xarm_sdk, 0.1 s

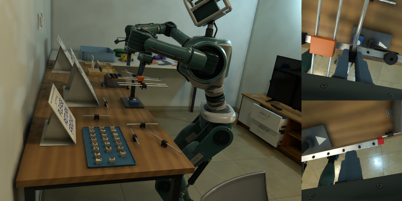R 468 -268 210, 0 -1 -100, 36 -93 1, 0. L 365 -27 200, 18 7 -98, 36 -93 0, 13. Base. Camera 215 1417 509, 5 -95 -30, -99 -8 11
right.set_servo_cartesian([467.6, -268.5, 209.6, 179.2, 0.4, 20.9])
right.set_gripper_position(0)
left.set_servo_cartesian([364.7, -26.8, 200.3, -179.9, -11.2, 21.2])
left.set_gripper_position(102)
base.move(0.0, 0.0, 0.0)

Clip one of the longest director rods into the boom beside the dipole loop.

right.set_gripper_position(3)
left.set_servo_cartesian([364.6, -26.9, 191.3, -180.0, -11.7, 21.0])
left.set_gripper_position(0)
base.move(0.0, -0.1, 0.0)
